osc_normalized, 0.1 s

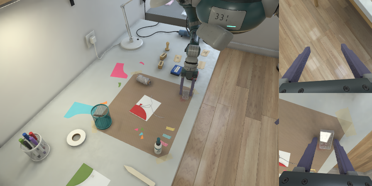R 181 -83 796, 35 8 -93, -22 98 0, 42. L 343 331 942, 44 -29 -85, -48 -87 5, 80. Camera 890 33 1533, -59 -34 -73, -46 89 -4

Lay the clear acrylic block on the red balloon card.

[0.000, 0.000, 0.000, 0.000, 0.000, 0.000, 0.51, 0.000, 0.000, 0.000, 0.000, 0.000, 0.000, -1.00]
